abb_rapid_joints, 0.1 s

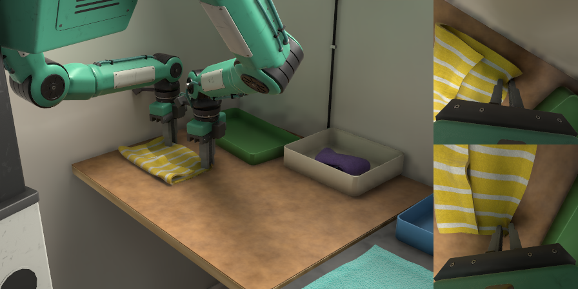R joints 44 -1 -83 53 -132 69 -35, 538 66 15, -1 0 -100, 100 8 -1, 14. L joints 19 3 -8 66 6 -84 100, 590 232 16, 1 -1 -100, 100 8 1, 14. Torso joints 822. Base. Camera -484 -729 639, 73 55 -41, 59 -81 -2
T_ROB_R: MoveAbsJ [44.2,-1.2,-82.9,53.2,-132.3,69.5,-35.1], vmax, fine, tool0;
T_ROB_R: g_MoveTo 13.9;
T_ROB_L: MoveAbsJ [19.2,3.1,-7.5,65.7,6.0,-83.7,100.0], vmax, fine, tool0;
T_ROB_L: g_MoveTo 13.5;
Set_torso [821.5];
Set_base [0.0,0.0,0.0];

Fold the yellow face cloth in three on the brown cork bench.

T_ROB_R: MoveAbsJ [43.7,-0.6,-83.3,54.4,-132.7,69.5,-34.3], vmax, fine, tool0;
T_ROB_R: g_MoveTo 7.3;
T_ROB_L: MoveAbsJ [18.1,3.1,-7.4,66.9,6.0,-83.8,100.0], vmax, fine, tool0;
T_ROB_L: g_MoveTo 6.5;
Set_base [-0.1,0.1,0.0];
